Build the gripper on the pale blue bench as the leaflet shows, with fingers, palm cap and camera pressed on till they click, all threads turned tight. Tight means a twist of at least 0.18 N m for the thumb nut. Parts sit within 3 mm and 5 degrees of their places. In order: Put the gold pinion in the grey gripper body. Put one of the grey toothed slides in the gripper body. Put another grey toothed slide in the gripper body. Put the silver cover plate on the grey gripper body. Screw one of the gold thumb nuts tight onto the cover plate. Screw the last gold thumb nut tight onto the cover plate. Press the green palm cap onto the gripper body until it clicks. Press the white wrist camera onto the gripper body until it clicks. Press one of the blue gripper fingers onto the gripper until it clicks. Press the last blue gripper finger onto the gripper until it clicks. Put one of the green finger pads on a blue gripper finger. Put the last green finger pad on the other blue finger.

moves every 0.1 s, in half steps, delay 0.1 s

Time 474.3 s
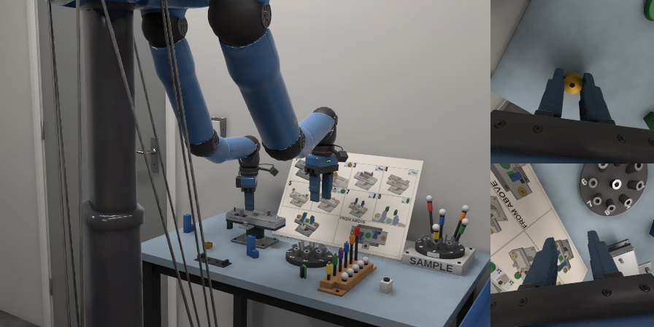C511 R556601650500600500426500433041e523547577 L506628730504600507491507401024e468561655

L506404454502506499500
L509412430497510502500
L510432421493512505500
L508456425491512504500
L505486445489510505500
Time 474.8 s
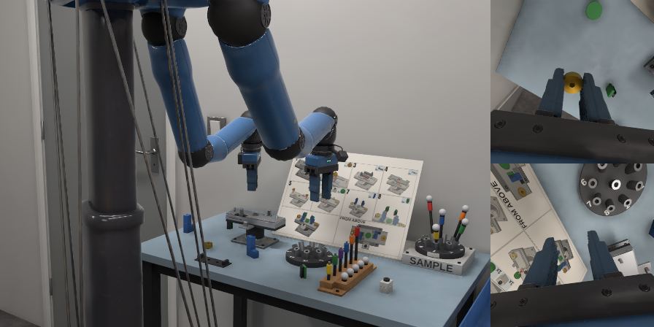C511 R556601649500600500426500433041e523547577 L508608713503600505482506402024e465566644

L503506466490506507500
L503510483493502505500
hold
hold
L499498498
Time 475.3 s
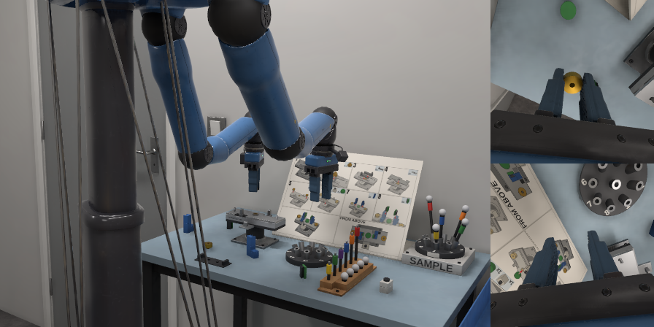C511 R556601649500600500426500433041e523547577 L509609709500600500479500402024e466566643

B499500501
B493501510
B484503527
L493498500499500498500 B474504543
B467505554
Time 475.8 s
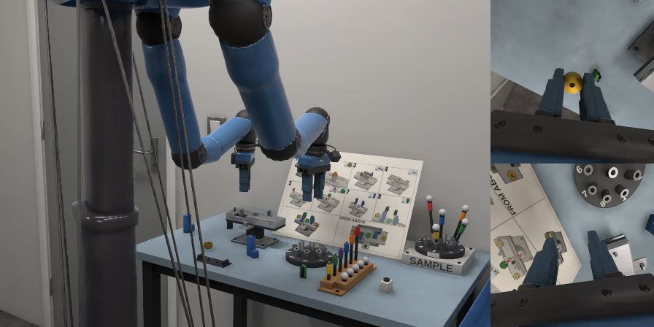C511 R545602655499600500431499428041e516547580 L492609710499600500487500401024e453566641

B463505558
B466505555
B473504544
B484502528
hold
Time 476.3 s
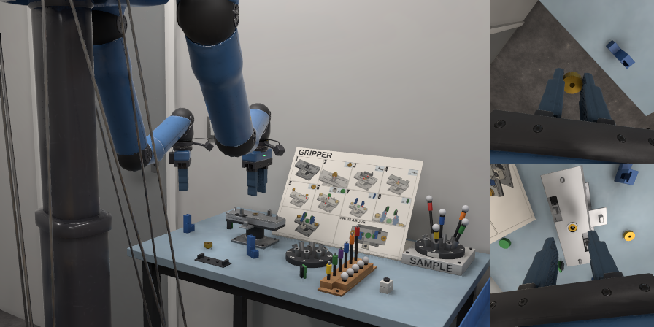C511 R507600663501600500445501417041e495547584 L446608708502600500505500400024e423566634

L515502504
hold
hold
hold
hold
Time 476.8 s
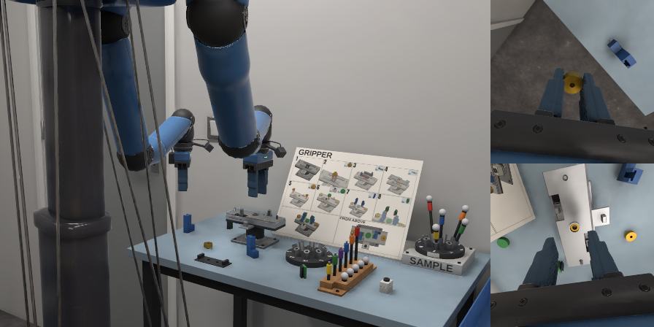C511 R510602664500600500445500416041e496547585 L449609709500600500505500400024e424566634

hold
hold
hold
hold
R502484489498492497500
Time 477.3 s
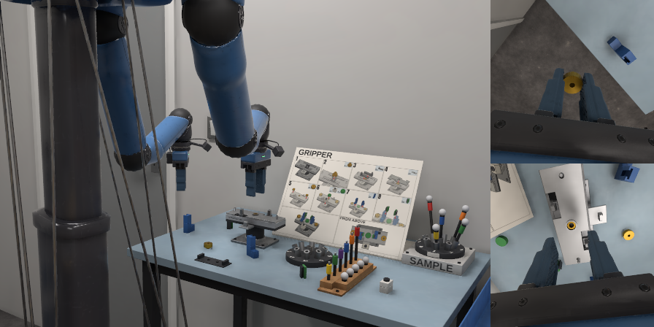C511 R510601663500600500445500416041e496547585 L449609708500600500505500400024e424566634

R502468469495480489500
R508472443492464481500
R515488418487448472500
R521504409489434464500
R525512408492426459500
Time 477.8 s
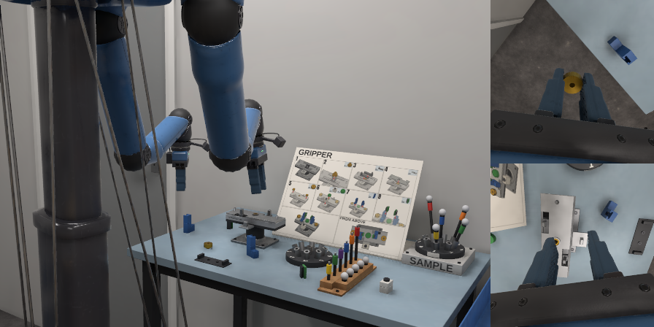C511 R513597647522598497482501402041e491558571 L448609708501600500505500400024e423566634

R523516412499424457500
R519518417505424455500
R517528421510424456500
R515538428515428460500
R512548445518438467500
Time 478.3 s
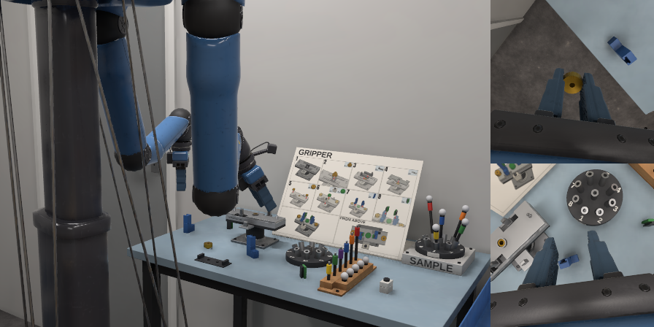C511 R519604625550581531551500414041e485572529 L448609708501600500505500400024e424566634

R508554463517450476500
R503546480511468485500
R498534494507484493500
R498520501503492498500
hold
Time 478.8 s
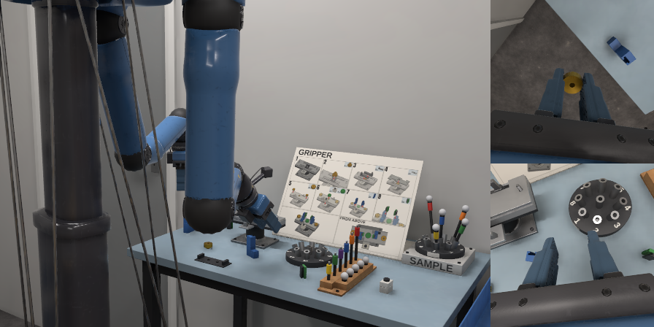C511 R520614620549571552573500431041e484571510 L448609708500600500505500400024e424566634

R499500498
hold
hold
hold
L504478499506498498500
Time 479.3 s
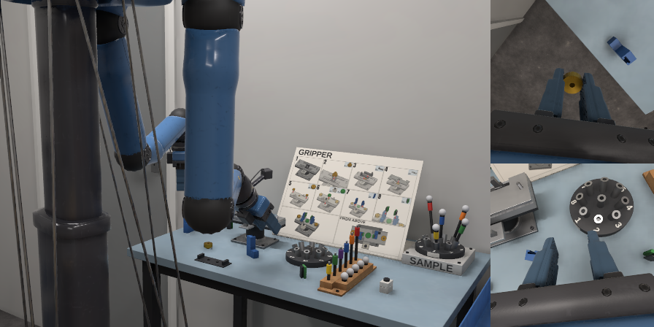C511 R519614619548571552573500432041e484571510 L448609708500600500505500400024e423566634

L513458493511496495500
L539458472513492493500
L567466452511486492500
L588482437507478493500
L600496426501472492500
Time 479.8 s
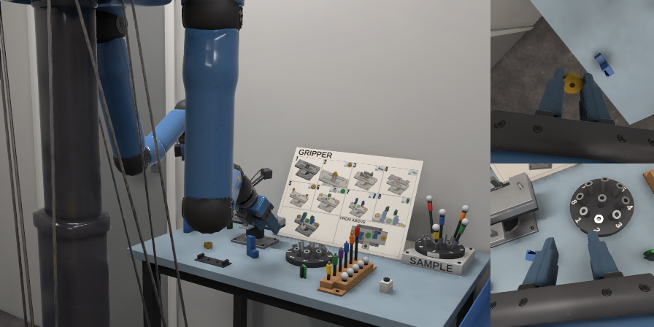C511 R519614619548571552573500432041e484571510 L462600699505599511517510402024e425569626

L603504424499470491500
L600506423494470492500
L594512425491472494500
L586522431490478500500
L563536447487484507500
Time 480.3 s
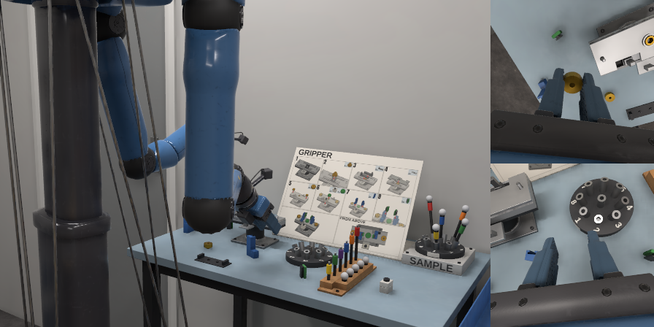C511 R519614619548571552573500432041e484571510 L489603679507599508542504409024e431569621

L539546465485488510500
L520542483489492508500
L505530494
L497514500498500501500
L497504500
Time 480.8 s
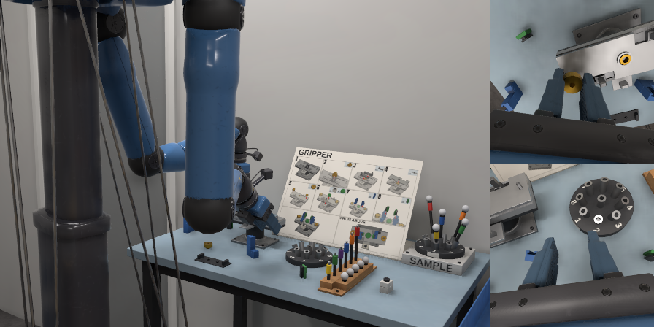C511 R519614620548571552573500432041e484571510 L494612674501600500547500412024e434568622

hold
hold
L500502500
L497504500
R500500500 L497506500
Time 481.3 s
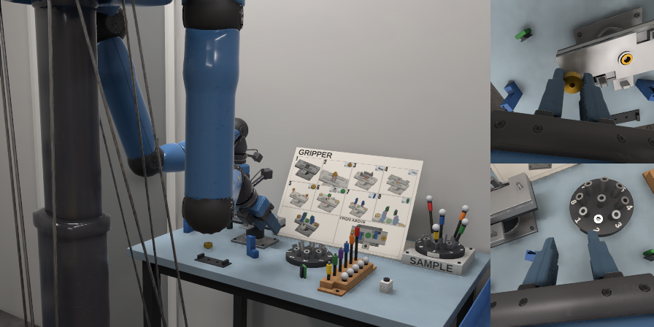C511 R519614619548571552573500432041e484571510 L494613674500600500547500412024e434568622

L498506501
L500508500
L500508500
hold
hold
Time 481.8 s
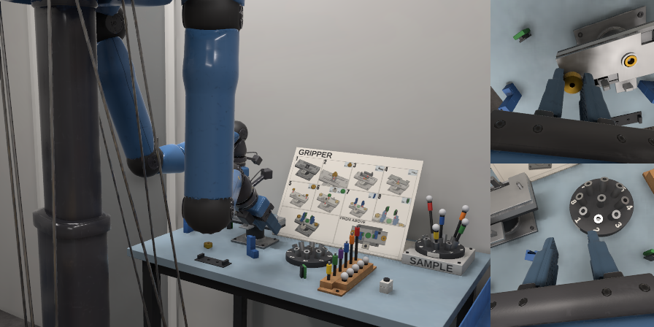C511 R519614619548571552573500432041e484571510 L494615674500600500547500412024e434568622

L500500500
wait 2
L500504500
L500508500500508500500
L500504500500550500500
L501502502500594500500
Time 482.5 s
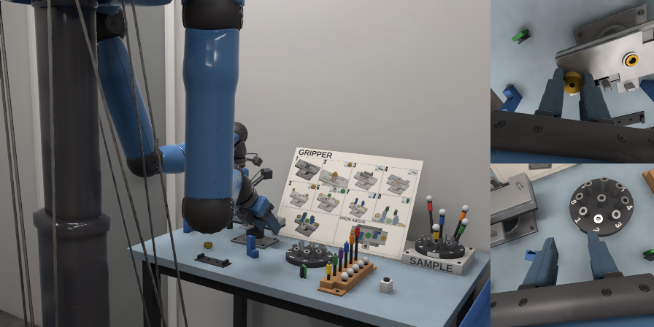C511 R519614619548571552573500432041e484571510 L494616674501600500532500405024e434568622

L501502502501614502500
L501502502501616502500
L501502502500616500500
L501502502500618500500
L501502502500618500500
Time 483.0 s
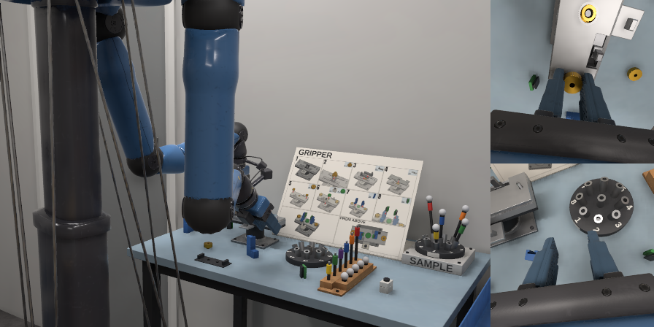C511 R519614619548571552573500432041e484571510 L494616674500600500430500429024e434568622

L501502502500616500500
L501502502500616500500
L501502502500618500500
L501502502502618499500
L501502502502616499500
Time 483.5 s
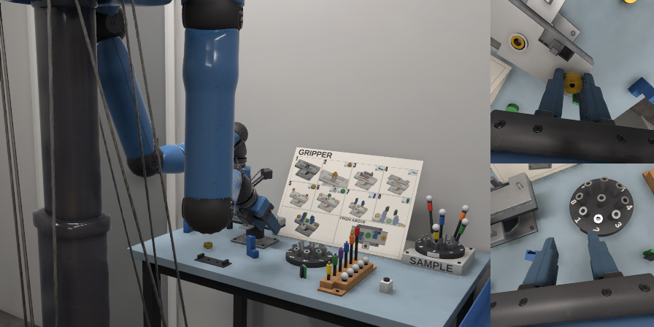C511 R519614619548571552573500432041e484571510 L494616674500600500405500532024e434568622

L501502502501616502500
L501502502501618502500
L501502502500618500500
L501502502500616500500
L501502502502616499500
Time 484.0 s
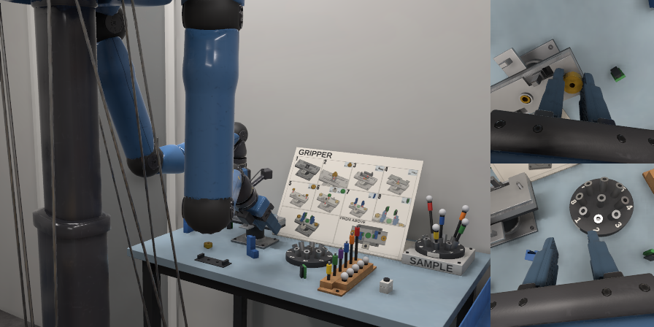C511 R519614619548571552573500432041e484571510 L494616674500600500487500599024e434568622

L501502502502618499500
L501502502501618502500
L501502502501618502500
L501502502502618499500
L501502502502616499500
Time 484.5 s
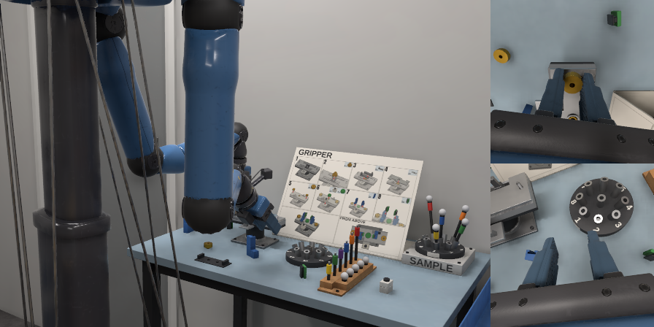C511 R519614619548571552573500432041e484571510 L494616674500600500584500554024e434568622

L501502502500616500500
L501502502500618500500
L501502502502618499500
L501502502502608499510
L501502502500568500507
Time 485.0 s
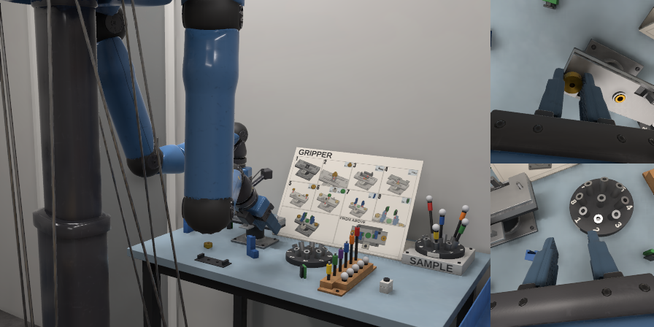C511 R519614619548571552573500432041e484571510 L494616674500600500587500450024e434568622

hold
hold
hold
hold
hold
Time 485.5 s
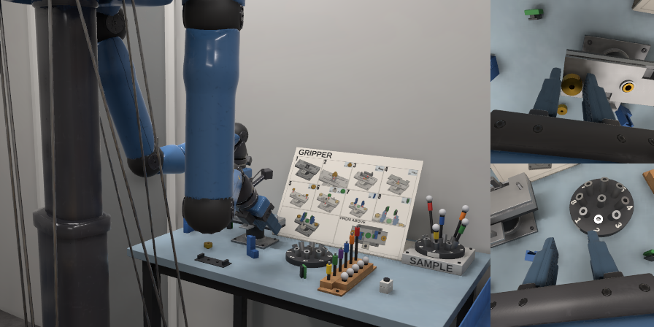C511 R519614619548571552573500432041e484571510 L494616674500600500581500442031e434568622

hold
hold
L500500500500452500500
L500500500500402500500
L500500500500384500500
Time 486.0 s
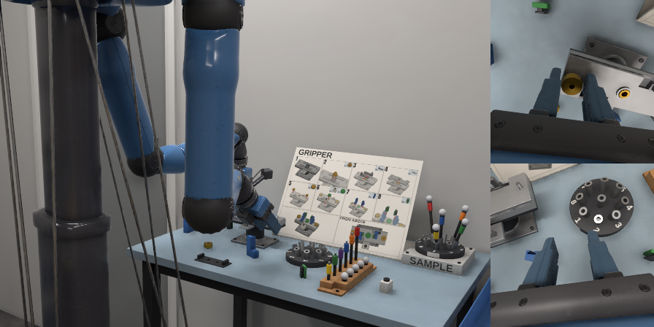C511 R519614619548571552573500432041e484571510 L494616674500600500597500475031e434568622

L499500498500382500500
L499498498500384500500
L500498500500384500500
L500500500500382500500
L500500500500382500500
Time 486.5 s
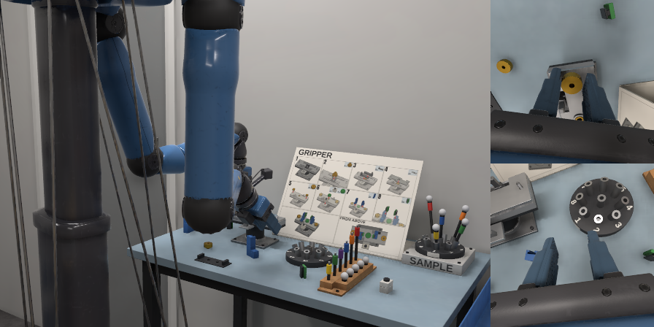C511 R519614619548571552573500432041e484571510 L494616674500600500564500576031e434568622

L500500500500384500500
L500500500500384500500
L500500500499384498500
L500500500499384498500
L500500500500384500500
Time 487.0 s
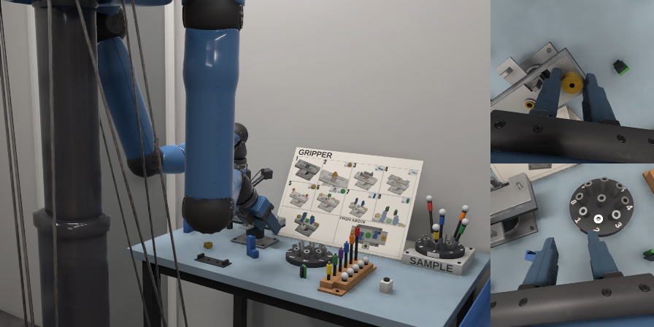C511 R519614619548571552573500432041e484571510 L494616674500600500459500591031e434568622

L500498500500384500500
L500498500500382500500
L499500498500382500500
L500500500499384498500
L500500500499384498500
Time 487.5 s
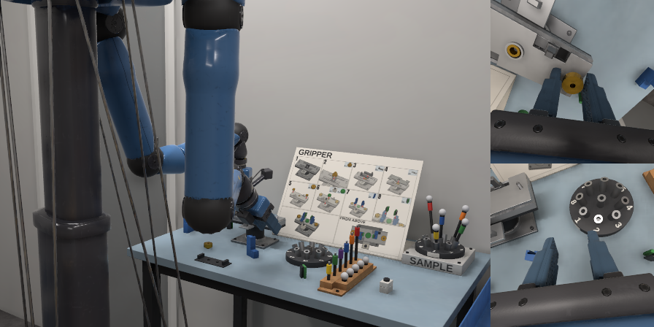C511 R519614619548571552573500432041e484571510 L494616674500600500400500503031e434568622

L500500500500384500500
L500500500500384500500
L500498500500382500500
L500498500500382500500
L500500500500384500500
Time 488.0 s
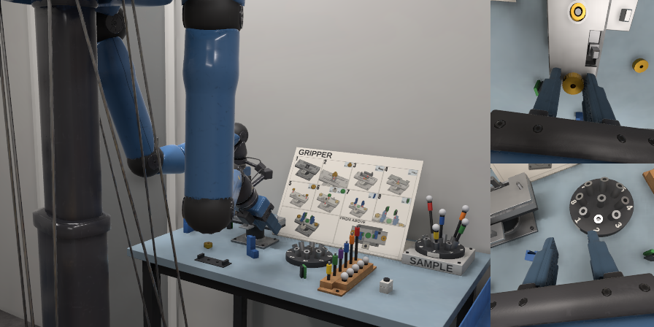C511 R519614619548571552573500432041e484571510 L494616674500600500454500411031e434568622

L500500500502384499500
L500498500502384499500
L499500498499392498482
L499500498499432498500
L500500500500476500500
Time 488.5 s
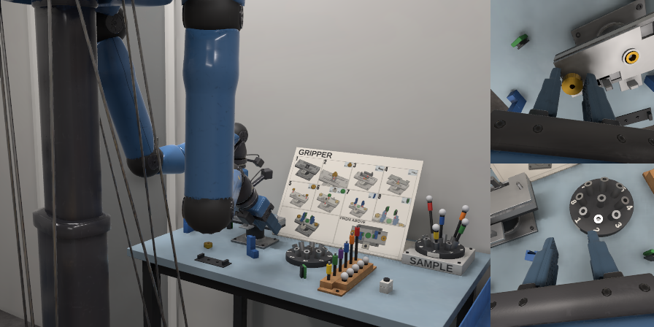C511 R519614619548571552573500432041e484571510 L494616674501600500546500411025e434568622

hold
hold
hold
L500500500500550500500
L500500500500600500500
L500500500501616502500
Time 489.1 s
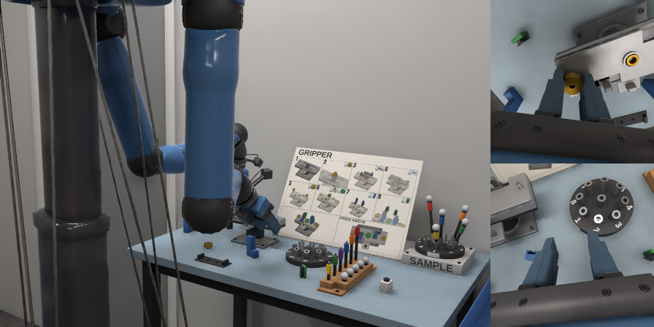C511 R519614619548571552573500432041e484571510 L494616674500600500523500403024e434568622

L500500500501616502500
L500500500500618500500
L501500502500618500500
L501500502500616500500
L501500502500616500500
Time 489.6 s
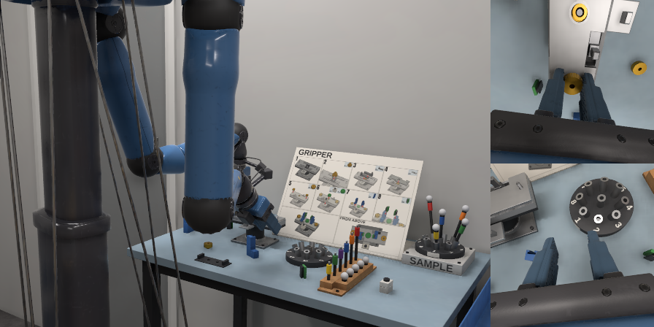C511 R519614619548571552573500432041e484571510 L494616674500600500422500437024e434568622

L501500502500618500500
L501500502500618500500
L501500502502616499500
L501500502502616499500
L501500502500616500500
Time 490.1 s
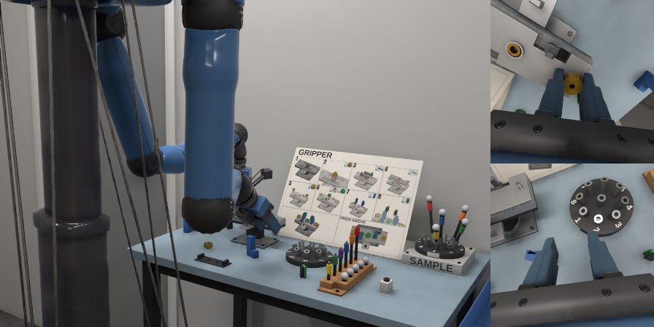C511 R519614619548571552573500432041e484571510 L494616674500600500410500543024e434568621

L501500502500616500500
L501500502502616499500
L501500502503618500500
L503500500501618502500
L503500500500616500500
